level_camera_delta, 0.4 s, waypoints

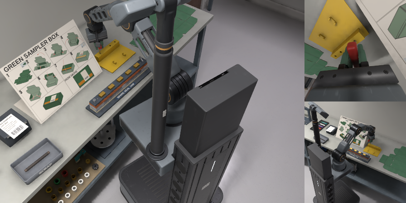R -255 1063 1240, 1 100 5, -93 3 -37, 17. Base. Camera 1168, 2 77 63, 100 -2 0

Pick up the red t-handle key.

R500480500500500500483 B500500501
